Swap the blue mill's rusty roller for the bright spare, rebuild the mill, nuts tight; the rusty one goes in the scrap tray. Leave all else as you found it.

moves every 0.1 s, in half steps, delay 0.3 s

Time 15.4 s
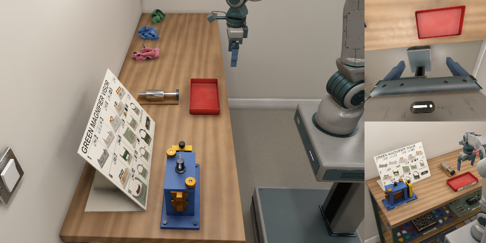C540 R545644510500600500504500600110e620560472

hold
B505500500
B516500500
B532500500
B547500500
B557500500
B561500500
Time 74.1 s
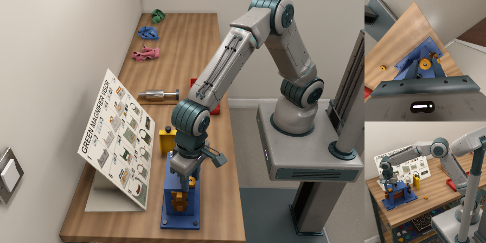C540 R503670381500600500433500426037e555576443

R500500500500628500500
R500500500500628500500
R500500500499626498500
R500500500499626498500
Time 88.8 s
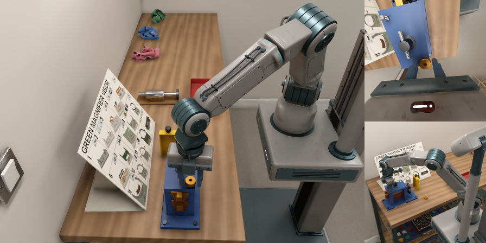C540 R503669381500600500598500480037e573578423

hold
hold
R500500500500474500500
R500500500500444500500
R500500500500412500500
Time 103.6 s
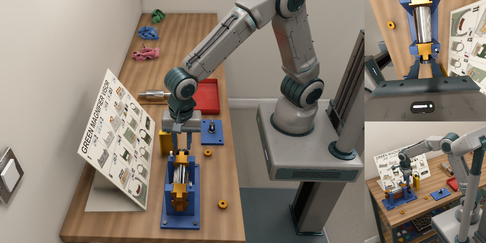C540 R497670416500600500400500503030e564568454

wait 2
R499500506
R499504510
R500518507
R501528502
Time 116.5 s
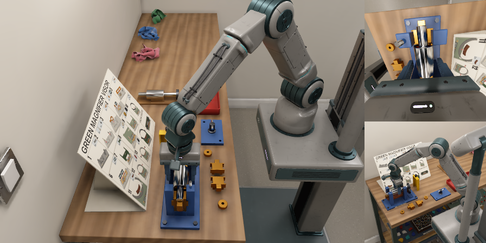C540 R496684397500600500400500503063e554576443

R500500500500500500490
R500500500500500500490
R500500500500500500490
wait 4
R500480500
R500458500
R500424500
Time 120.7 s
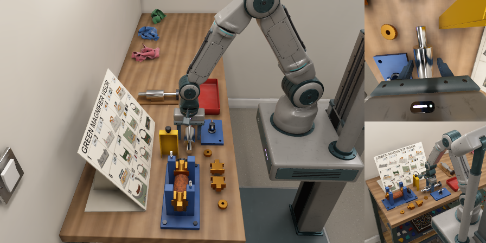C540 R503705464500600500400500503063e552572467

R500396496500500500468
R498386478
R495390456
R490406428
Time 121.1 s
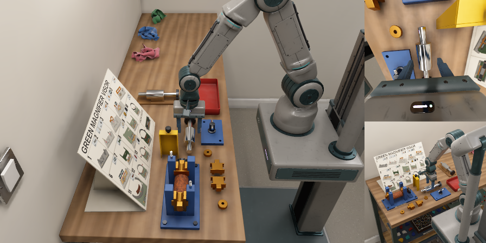C540 R503694464500600500400500503063e558568468

R489422412
R486446397
R485464388
R483490385
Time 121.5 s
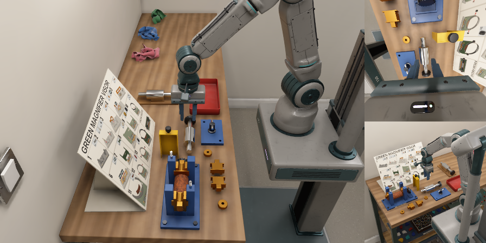C540 R502675457500600500400500503031e572563468

R483512385
R486540393
R487562406e451532446
R492570443
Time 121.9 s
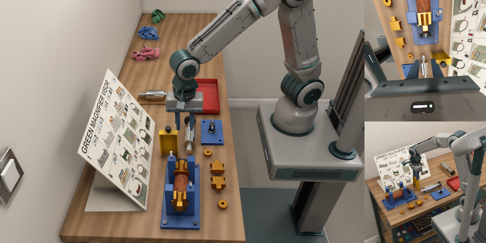C540 R499667432500600500400500503031e571563462

R496568479
R500556500
R501544502
R500528496
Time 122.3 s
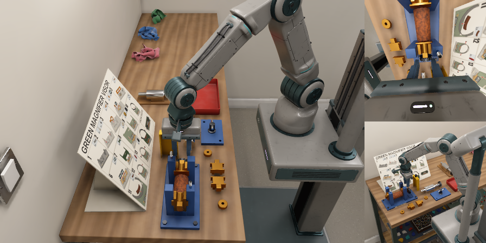C540 R497679416500600500400500503031e561569453

R500518493
hold
hold
hold
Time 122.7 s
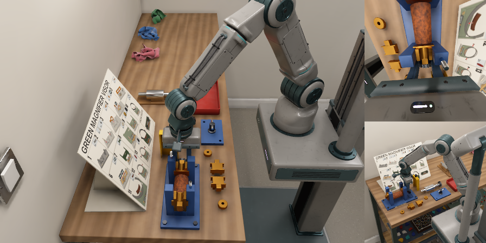C540 R497687416500600500400500503031e557572450

R500500500500500500469
R500500500
hold
hold
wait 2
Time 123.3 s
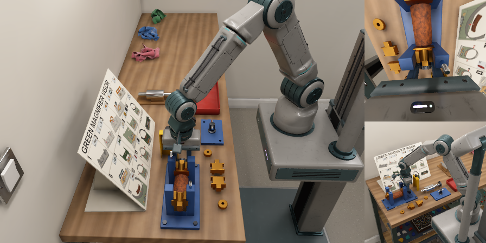C540 R497688416500600500400500503031e556573450

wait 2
R500480500
R500460500
R500440500
R501432502
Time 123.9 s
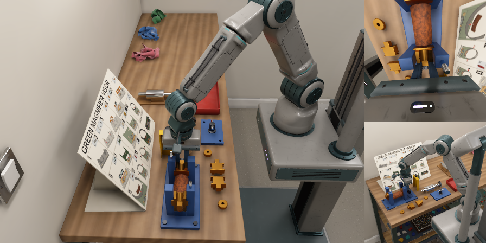C540 R497688416500600500400500503016e556573450

R500426500
R500420500
R500404500
R499390506
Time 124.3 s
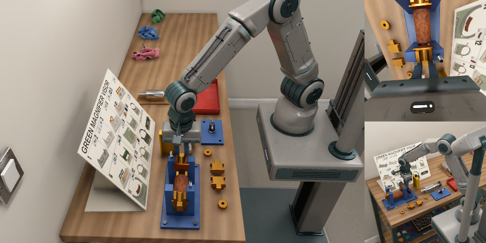C540 R497678416500600500400500503016e560570452

R493392530
R486408559
R476442592
R471474607
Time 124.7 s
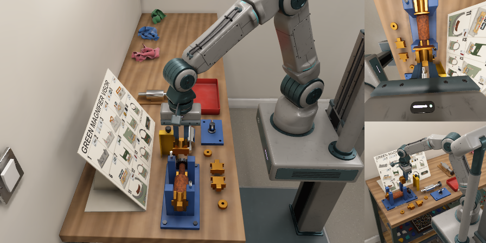C540 R497660416500600500400500503016e567566456

R471510611
R472534608
R474556600
R477570593
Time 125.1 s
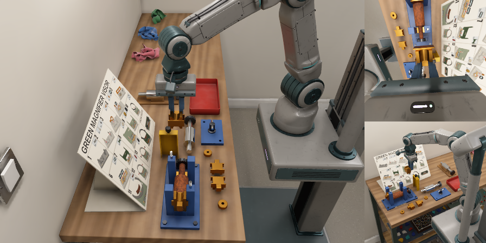C540 R493647431500600500400500503016e571563462

R480584580
R482592568
R486602556e447526503
R487608546e442530502
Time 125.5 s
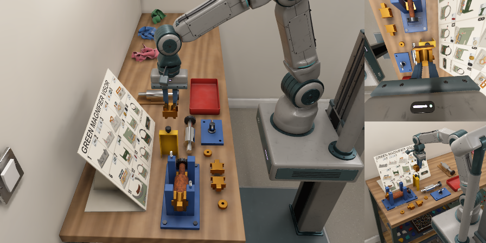C540 R487657452500600500400500503016e567564467

R492612531e438534499
R494612523
R497600514
R500584507
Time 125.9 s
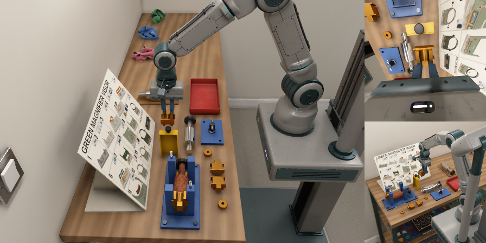C540 R484678464500600500400500503016e557569468

R501556502
R500532500
R500510500
hold
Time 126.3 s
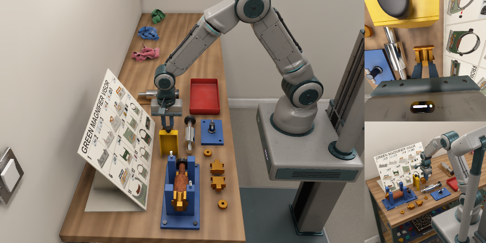C540 R483698467500600500400500503016e545577468

hold
R500502500499500498515
hold
hold
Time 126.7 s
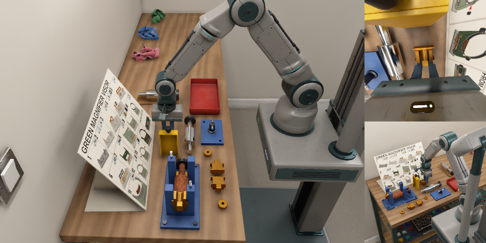C540 R483703467500600500400500503016e543578468

hold
R502488499
R502470499
R500440500
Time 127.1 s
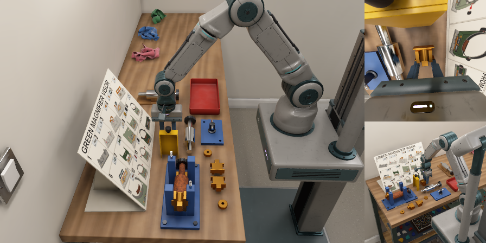C540 R483703467501600500400501503031e542579468

R501412502
R504398483
R508400450
R510412420
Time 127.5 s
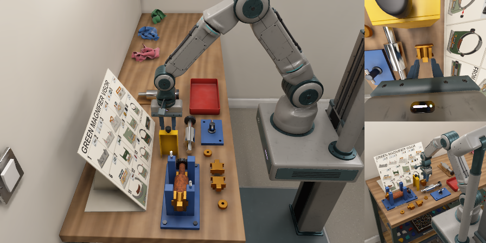C540 R483695467501600500400501503031e546576469

R512424407
R510432405
R513440401
R513448399
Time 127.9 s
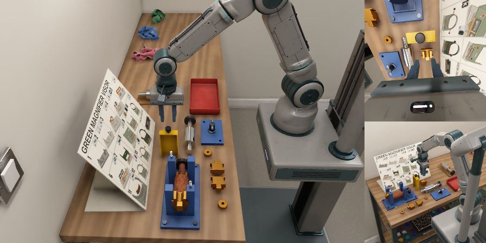C540 R485676457500600500400500503031e557569467

R514456396e515500464
R513462394
R514466389
R514472389
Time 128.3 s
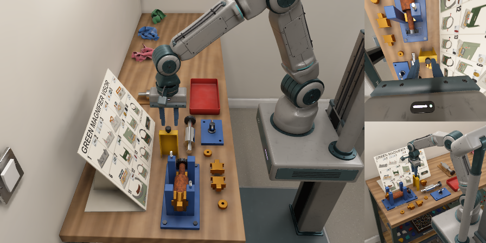C540 R487664437501600500400501503031e562567462

R514478389
R513486387
R515492386
R515502386
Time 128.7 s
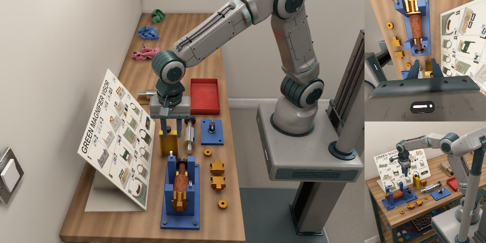C540 R490658415501600500400501503031e563568454

R514512389
R512530390
R513552394
R511574417
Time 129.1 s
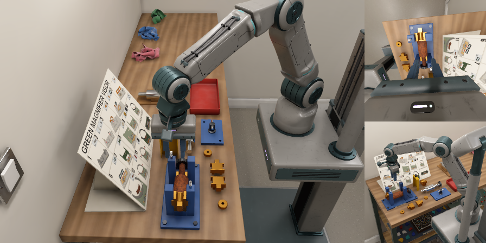C540 R492657395501600500400501503031e560572445

R506594458
R501594490
R499578503
R498558501
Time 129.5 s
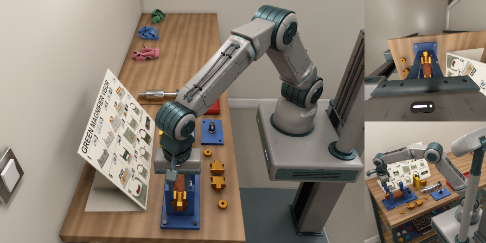C540 R495668373501600500400501503031e555581433

R500546500e495512484
R500534504e497508488
R500522507
R499512510
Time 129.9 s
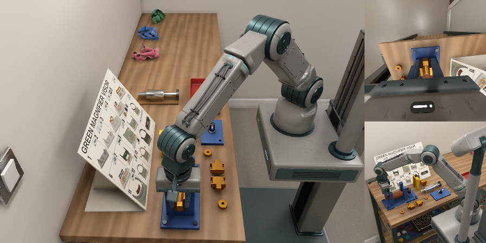C540 R495683373501600500400501503031e551585430

hold
R501500502500500500469
hold
hold
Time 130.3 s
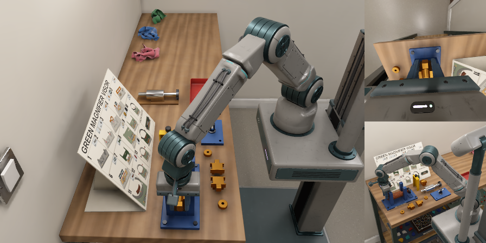C540 R495688374501600500400501503031e551586428

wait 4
R500480500
R500458500
R500438500
R501430502
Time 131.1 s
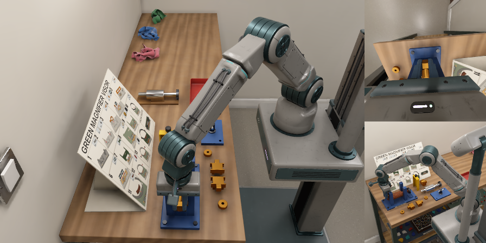C540 R495688374501600500400501503016e551586428

R501428502
R500422500
R500414500
R504410500
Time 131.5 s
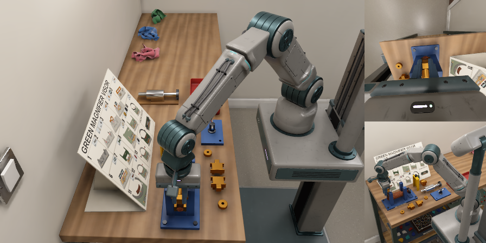C540 R495678374501600500400501503016e553583431

R527428497
R555456493
R584496486
R597530485
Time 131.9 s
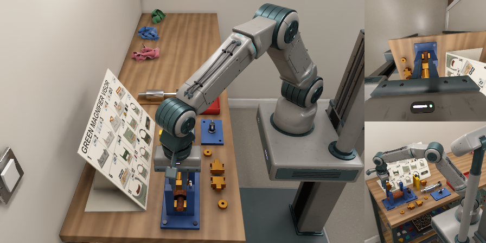C540 R495662374501600500400501503016e556579434

R596562486
R582580488
R566594491
R551602494
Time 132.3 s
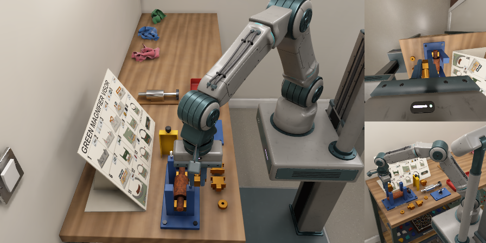C540 R510659372500600499400500503016e565574436

R537610495
R526612495e487534454
R515600497e484536456
R507582500
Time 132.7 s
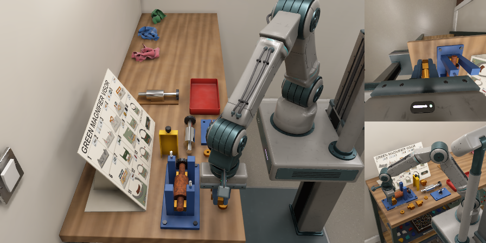C540 R523675370500600499400500503016e567574433

R503554501
R501532502
hold
hold
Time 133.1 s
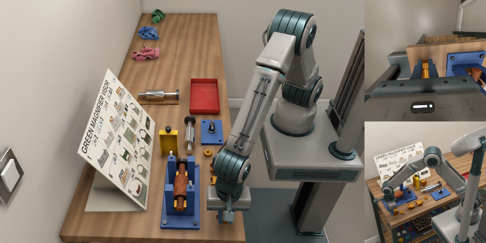C540 R527696369501600500400501503016e564581425

hold
R500500500501500502515
hold
hold
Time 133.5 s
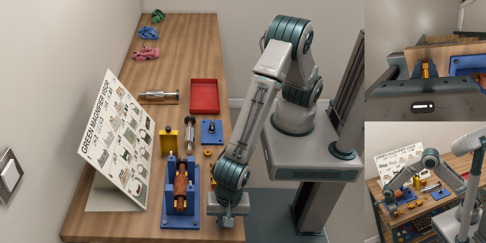C540 R528703369501600500400501503016e562583423

hold
R499498503
R499480503
R500456500
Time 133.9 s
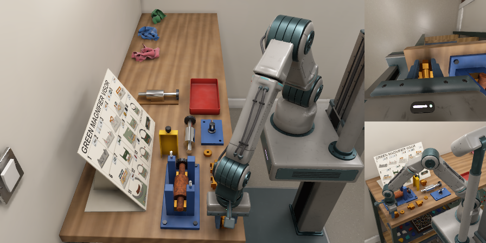C540 R528703369500600500400500503031e563583423

R500422500
R499400503499500498532
R491388508
R482388516
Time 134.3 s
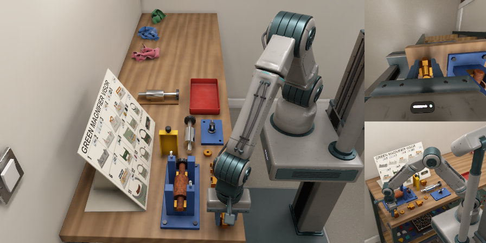C540 R527697369500600500400500503031e564581424

R471394528
R458404539
R440430555
R426458566
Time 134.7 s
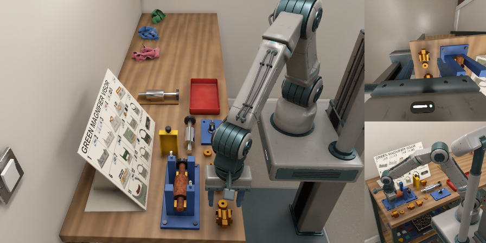C540 R526678371500600499400500503063e569573433

R419496571
R419524571
R427556564
R436574555
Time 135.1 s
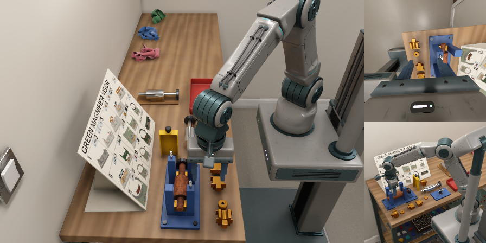C540 R513663382501600499400501503063e569570441

R453592542
R469598529501500502500e460530478
R485588514
R495570503
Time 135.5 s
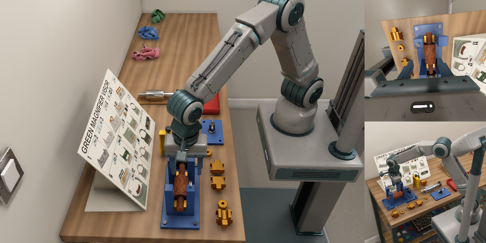C540 R500672393501600499400501503063e561573443

R500550500
R500538500
R500522500
R500508500
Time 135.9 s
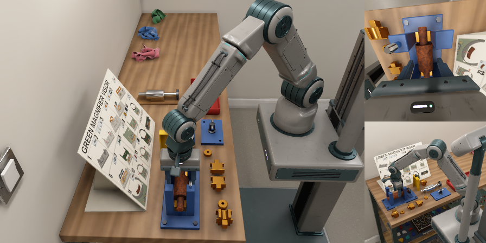C540 R496691397500600500400500503063e553578439

hold
R501500502500500500460
R500500500500500500460
R500500500500500500460
